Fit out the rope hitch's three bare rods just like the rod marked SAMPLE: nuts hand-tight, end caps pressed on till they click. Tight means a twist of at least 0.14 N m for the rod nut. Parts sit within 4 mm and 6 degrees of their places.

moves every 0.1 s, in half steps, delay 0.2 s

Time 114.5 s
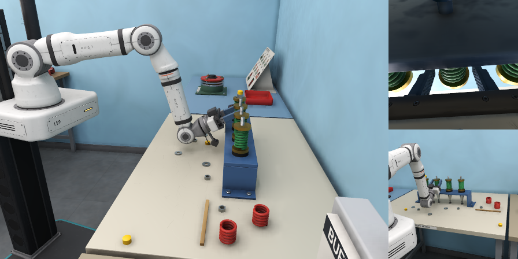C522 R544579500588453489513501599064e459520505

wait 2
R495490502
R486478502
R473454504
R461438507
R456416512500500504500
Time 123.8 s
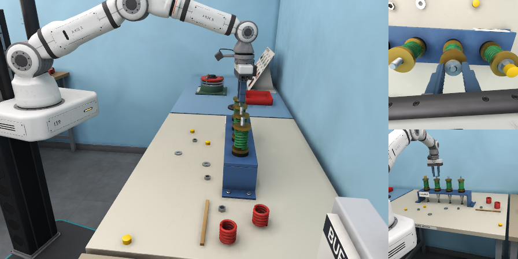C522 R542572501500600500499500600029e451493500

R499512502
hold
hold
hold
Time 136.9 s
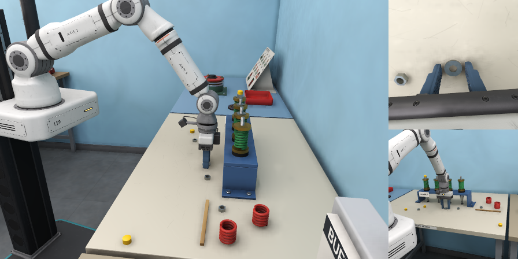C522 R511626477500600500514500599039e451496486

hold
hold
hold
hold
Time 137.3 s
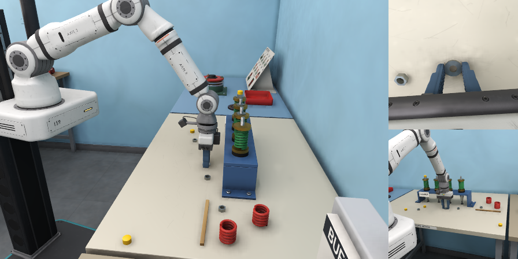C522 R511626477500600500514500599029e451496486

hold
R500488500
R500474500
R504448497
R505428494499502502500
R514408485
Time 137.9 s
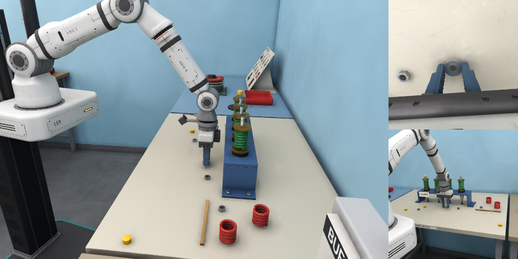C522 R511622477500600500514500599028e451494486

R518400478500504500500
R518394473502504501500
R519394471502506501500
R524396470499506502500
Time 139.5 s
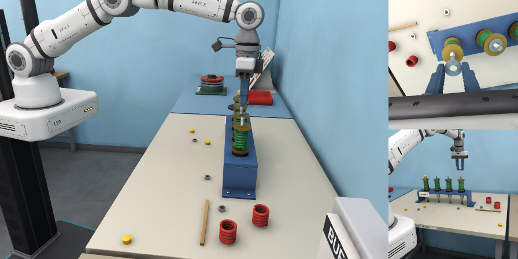C522 R536559451500600500526500596028e446490476

hold
R500510500
R500522500
R499540502
R499550502
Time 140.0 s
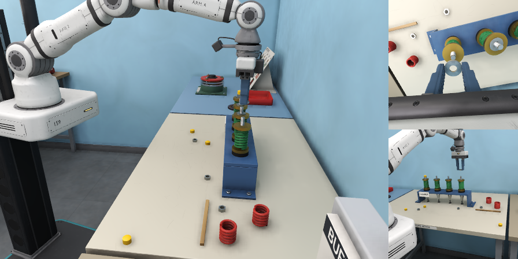C522 R536559451500600500527500596028e446491476

R499546502
R500532500
R498518499
R498512499
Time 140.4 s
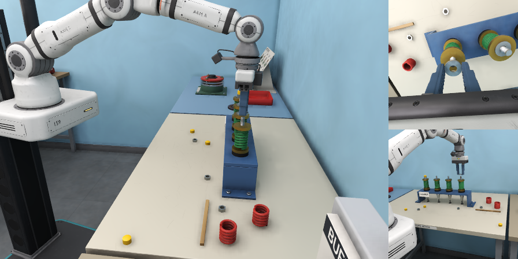C522 R536568452500600500527500596028e448493476

hold
hold
hold
hold
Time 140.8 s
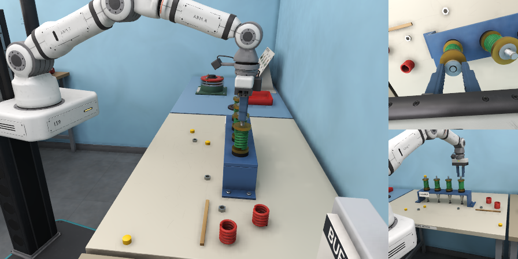C522 R536571451500600500527500596028e448494476

hold
R500510500
R500522500
R499528502
R499522502
R499512502
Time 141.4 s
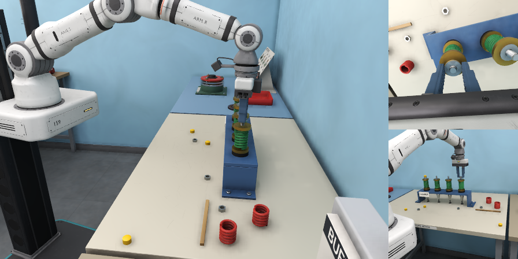C522 R536573451500600500527500596028e448494475

hold
R500500500
hold
R500500500500500500514
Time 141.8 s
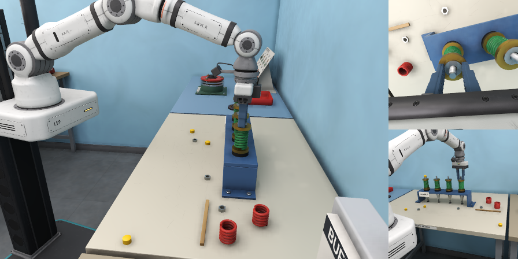C522 R536576452500600500527500596028e449495475

hold
hold
hold
hold
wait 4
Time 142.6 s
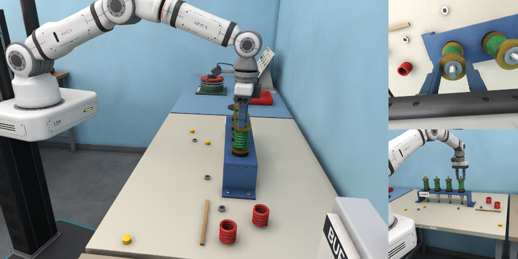C522 R536576452500600500527500596042e449495475

hold
R498488499
R496476498500498500500
R483462485500492500497
R466462470501484503500
R442482451503472504500
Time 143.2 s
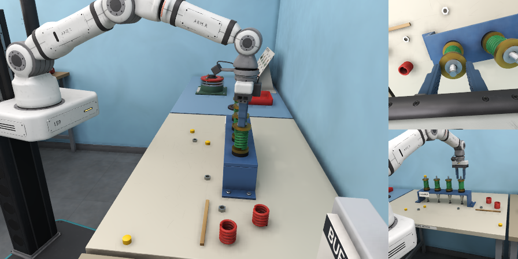C522 R536574451500600500526500596042e448494475

R426514438502464505500
R432546430503462504500
R454566428501464503500
R477584430502466501500
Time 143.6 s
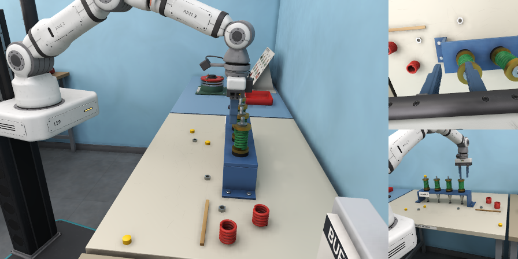C522 R525571442498600501509499600039e442486471

R492592436501470498500
R502594438499476497500
R505594440497478496500
R503598445497478496500
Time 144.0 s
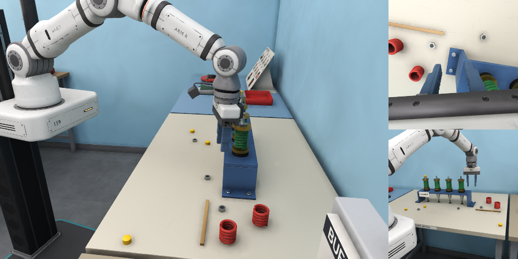C522 R519587428497600502485498599039e442492463

R498598450497480496500
R498594463499486497500
R498584477499492497500
R499562488
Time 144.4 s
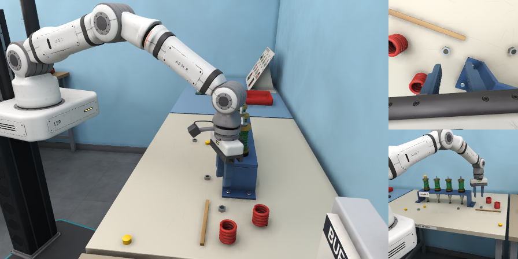C522 R520607417499600500470499595039e446508455

R497538496498498499500
R500516500
hold
hold
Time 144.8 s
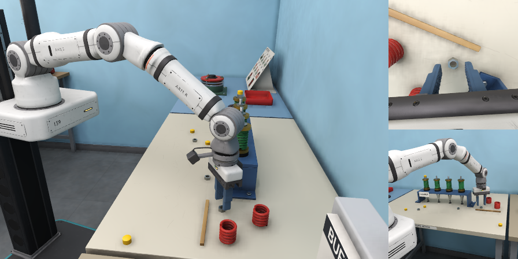C522 R519620413500600500466500594039e447518453

hold
hold
R500506500
R498514499500502500489
R497520501
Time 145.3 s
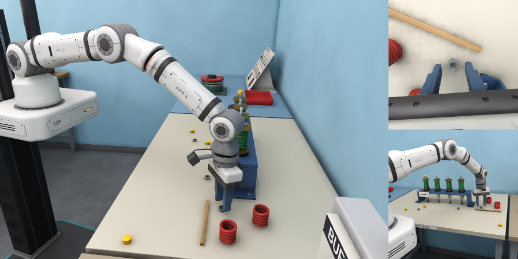C522 R519621414500600500466500594039e447519453

R498518499
R500510500
hold
hold
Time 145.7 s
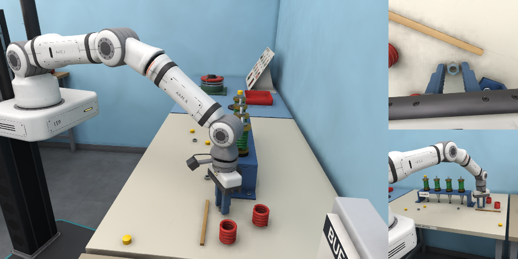C522 R519625413500600500467500594028e448521453

R499500502500500500472
hold
hold
hold
hold
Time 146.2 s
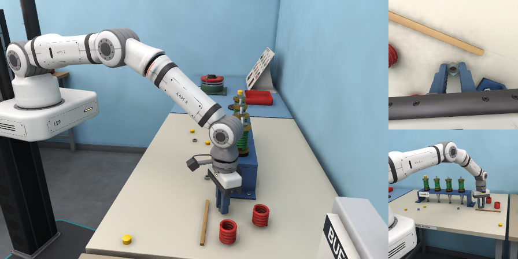C522 R519625414500600500467500594019e448521453

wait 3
R498486499
R500470500500496500500
R506442505500480500500
R513422513500458500500
R519410525500430500500
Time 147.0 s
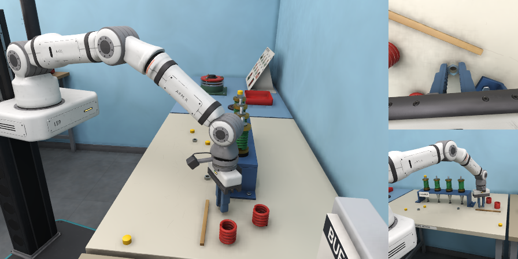C522 R519623414500600500466500594018e447519453

R521410533502408501500
R524412537502396501500
R525414539500392500500
R522414540500392500500
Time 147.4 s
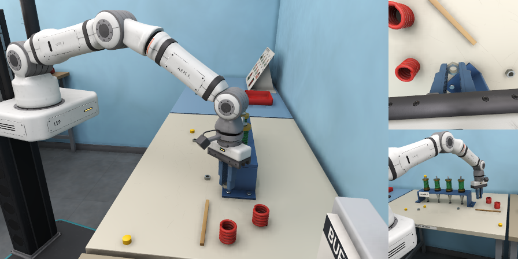C522 R522606418500600500428500570018e447509456

R518414540500392500500
R517416542502392501500
R514416543500392500500
R513414547500392500500
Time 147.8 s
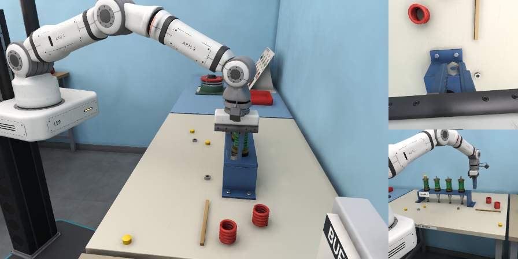C522 R527588426500600500400500501018e446501462

R513416551500396500500
R520428568502412501500
R529448581502434501500
R527484576500464500500
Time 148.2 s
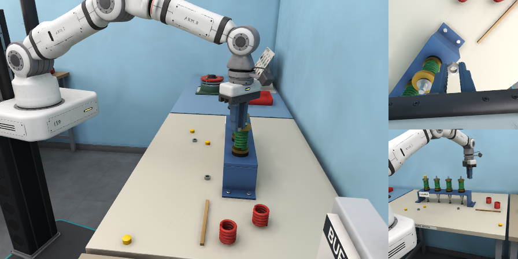C522 R530571436500600500426500432018e445492468

R521514555
R513528529
R506526510
R499520502
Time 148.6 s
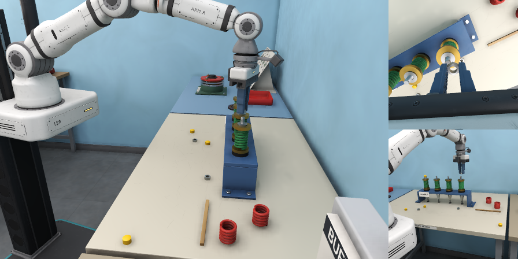C522 R535566450500600500451500413018e447491475

R498514499
hold
R500502500
hold
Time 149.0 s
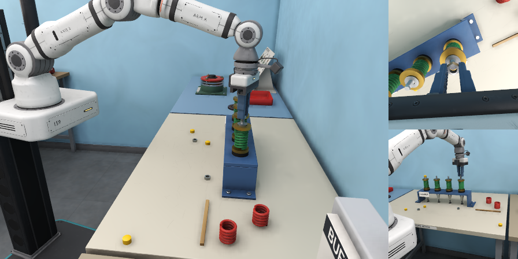C522 R536571451500600500450500413018e448493476

hold
hold
R500504500
R500508500
R500512500
